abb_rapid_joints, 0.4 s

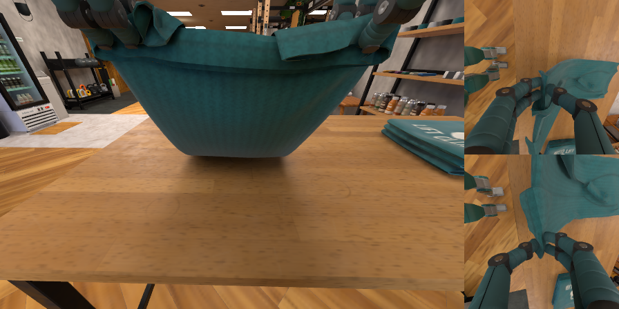R joints 94 57 -55 124 96 -101 89, 372 -113 266, 20 0 -98, 98 0 20, 4, tips 0 -11 144, 12 10 146, -12 11 147. L joints 111 60 -76 122 -78 87 87, 375 99 269, 20 1 -98, 98 0 20, 3, tips 0 15 146, 12 -6 147, -12 -5 147. Torso joints 484. Base. Head 0 30. Camera 199 0 244, 87 0 -50, 0 -100 0
T_ROB_R: MoveAbsJ [94.3,56.7,-55.2,124.4,95.7,-100.9,88.5], vmax, fine, tool0;
T_ROB_R: g_MoveTo 3.8;
T_ROB_R: Set_thumb [0.0,-10.7,144.3];
T_ROB_R: Set_index [11.5,10.0,145.9];
T_ROB_R: Set_middle [-11.5,10.5,146.7];
T_ROB_L: MoveAbsJ [111.3,59.8,-75.5,122.4,-78.3,86.8,87.1], vmax, fine, tool0;
T_ROB_L: g_MoveTo 3.1;
T_ROB_L: Set_thumb [0.0,14.8,145.6];
T_ROB_L: Set_index [11.5,-5.6,147.3];
T_ROB_L: Set_middle [-11.5,-5.3,146.6];
Set_torso [483.6];
Set_base [0.0,0.0,0.0];
Set_head [0.1,30.1];

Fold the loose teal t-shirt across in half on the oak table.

T_ROB_R: MoveAbsJ [101.4,59.3,-57.8,123.6,99.7,-99.2,88.0], vmax, fine, tool0;
T_ROB_R: g_MoveTo 0.0;
T_ROB_R: Set_thumb [0.0,9.5,133.6];
T_ROB_R: Set_index [11.5,-5.8,138.2];
T_ROB_R: Set_middle [-11.5,-7.7,138.4];
T_ROB_L: MoveAbsJ [114.5,60.6,-73.6,121.2,-75.8,89.2,86.3], vmax, fine, tool0;
T_ROB_L: g_MoveTo 0.2;
T_ROB_L: Set_thumb [0.0,-8.9,133.5];
T_ROB_L: Set_index [11.5,13.6,137.0];
T_ROB_L: Set_middle [-11.5,11.9,137.8];
Set_torso [482.1];
Set_base [0.0,0.2,0.0];
Set_head [0.2,30.1];
